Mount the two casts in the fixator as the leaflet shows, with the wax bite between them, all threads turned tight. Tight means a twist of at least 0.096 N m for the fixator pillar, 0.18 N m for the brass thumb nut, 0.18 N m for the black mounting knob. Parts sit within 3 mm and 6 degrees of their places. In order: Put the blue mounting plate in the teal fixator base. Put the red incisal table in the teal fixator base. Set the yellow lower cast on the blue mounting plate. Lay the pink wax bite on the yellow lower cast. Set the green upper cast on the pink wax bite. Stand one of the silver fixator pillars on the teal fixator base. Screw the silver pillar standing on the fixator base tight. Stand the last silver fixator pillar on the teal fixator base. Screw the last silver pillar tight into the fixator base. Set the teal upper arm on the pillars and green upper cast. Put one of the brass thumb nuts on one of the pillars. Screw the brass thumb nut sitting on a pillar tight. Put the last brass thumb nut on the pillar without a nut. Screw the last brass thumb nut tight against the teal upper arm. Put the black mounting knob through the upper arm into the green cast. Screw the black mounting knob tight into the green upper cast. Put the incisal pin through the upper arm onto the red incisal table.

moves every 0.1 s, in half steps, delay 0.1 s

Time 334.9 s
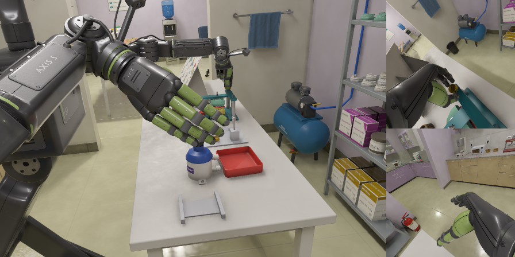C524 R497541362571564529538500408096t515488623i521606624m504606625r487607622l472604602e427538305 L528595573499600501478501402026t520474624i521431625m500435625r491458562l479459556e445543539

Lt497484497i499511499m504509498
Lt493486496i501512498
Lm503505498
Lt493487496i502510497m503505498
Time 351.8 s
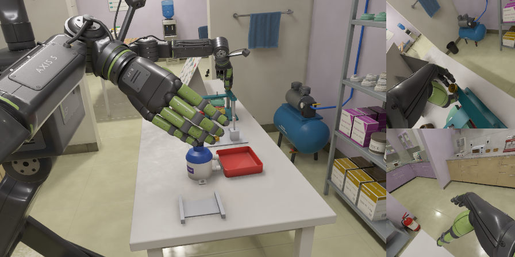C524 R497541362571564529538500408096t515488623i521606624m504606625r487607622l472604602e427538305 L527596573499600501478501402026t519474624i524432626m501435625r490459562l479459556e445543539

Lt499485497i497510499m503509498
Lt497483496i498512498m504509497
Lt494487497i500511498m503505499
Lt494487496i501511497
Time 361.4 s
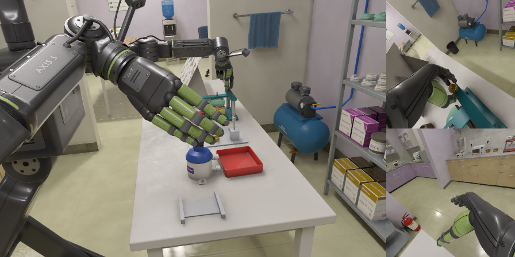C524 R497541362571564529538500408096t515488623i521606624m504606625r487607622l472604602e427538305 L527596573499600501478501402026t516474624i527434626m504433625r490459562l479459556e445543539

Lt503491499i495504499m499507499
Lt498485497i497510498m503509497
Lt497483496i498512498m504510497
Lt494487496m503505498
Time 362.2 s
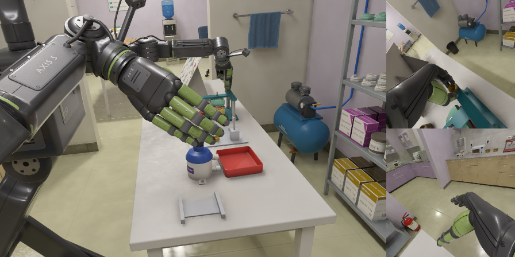C524 R497541362571564529538500408096t515488623i521606624m504606625r487607622l472604602e427538305 L527596573499600501478501402017t517470624i522436626m504438625r490459562l479459556e445543539

Lt496483495i501512497m504505497
Lt497483495i501513497m503506497
Lt498482495
Li498512497
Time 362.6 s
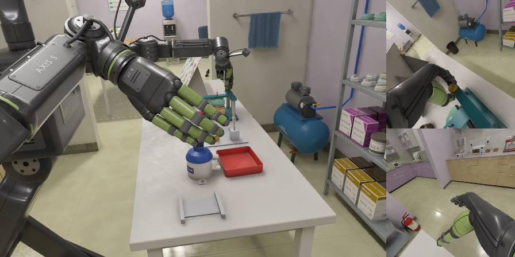C524 R497541362571564529538500408096t515488623i521606624m504606625r487607622l472604602e427538305 L527596573499600501478501402017t511470624i528440626m511435625r490459562l479459556e445543539

Lt498501500i502501500m501498500
Lt498504500i504498500m501495500
Li504497500m500496500
Lt503503500i500495500m496498500
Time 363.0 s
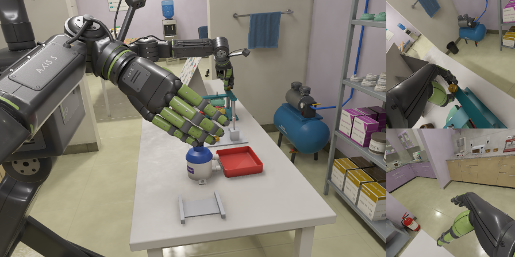C524 R497541361571564529538500408096t515488623i521606624m504606625r487607622l472604602e427538305 L527596573499600501478501402021t508472624i532441626m512431625r490459562l479459556e445543539

Lt509503500i494493500m491502500
Lt513501500i490492500m489505500
Lt511499500i491495500m491507500
Lt505494499i494501500m497507499
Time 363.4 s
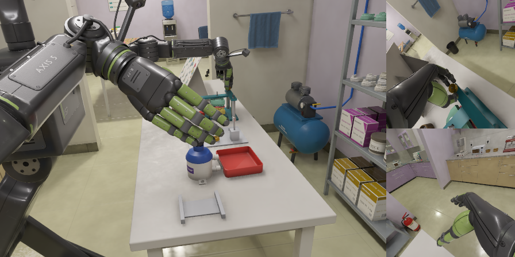C524 R497541362571564529538500408096t515488623i521606624m504606625r487607622l472604602e427538305 L527596573499600501478501402026t518474624i524432626m502434625r490459562l479459556e445543539

Lt500487498i497508499m502508498
Lt498483496i498512498m504510497
Lt494486496i499512497m503506498
Li500511497m503505498
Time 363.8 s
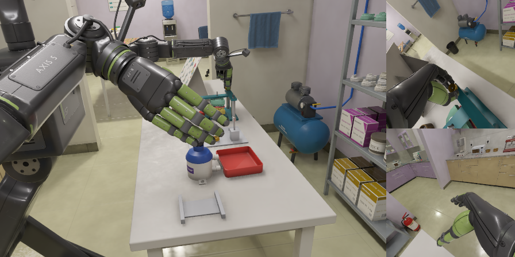C524 R497541362571564529538500408096t515488623i521606624m504606625r487607622l472604602e427538305 L527596573499600501478501402017t521469624i520435626m502440625r490459562l479459556e445543539

Lt494486496i501511497m503504498
Lt495485495i502511497
Lt495484495i502512497m503505497
Li502512497m504505497
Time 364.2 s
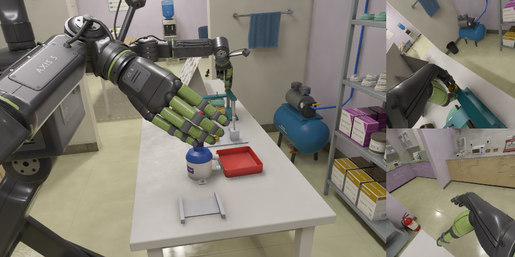C524 R497541362571564529538500408096t515488623i521606624m504606625r487607622l472604602e427538305 L528596573499600501478501402018t516470624i523436626m505438625r490459562l479459556e445543539

Lt497483495i501513497m504506497
Lt498482495m503506497
Li498512497
Lt498500500i502501500m501499500
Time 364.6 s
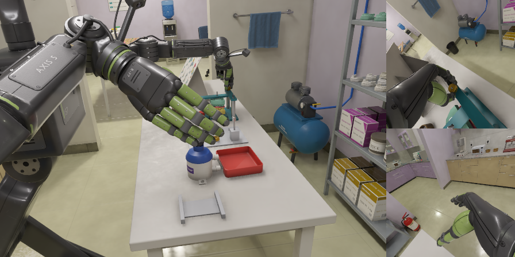C524 R497541362571564529538500408096t515488623i521606624m504606625r487607622l472604602e427538305 L528596573499600501478501402016t509469624i528441626m512435625r490459562l479459556e445543539

Lt499503500i504499500m501496500
Lt499504500i504497500m500495500
Lt502504500i501496500m497497500
Lt507504500i496493500m493501500
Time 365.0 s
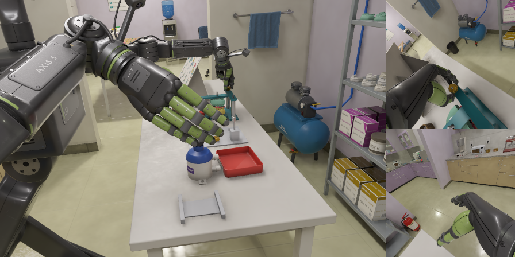C524 R496541362571564529538500408096t515488623i521606624m504606625r487607622l472604602e427538305 L527596573499600501479501402022t507472624i532440626m512430625r490459562l479459556e445543539

Lt512502500i492492500m489504500
Lt512500500i490493500m490506500
Lt508496500i493498500m495506500
Lt502490498i496506499m500508498
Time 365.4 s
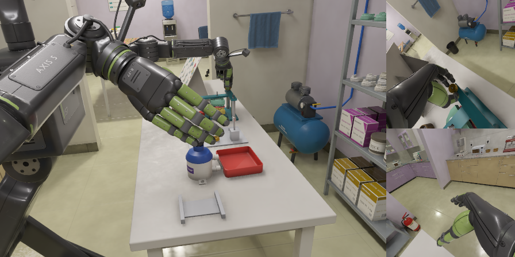C524 R497541362571564529538500408096t515488623i521606624m504606625r487607622l472604602e427538305 L527596573499600501478501402026t520474624i523431626m500435625r490459562l479459556e445543539

Lt498484496i498511498m504510497
Lt497483496i498512498m504509497
Lt494487497i499511498m503505499
Lt494486496i500511497
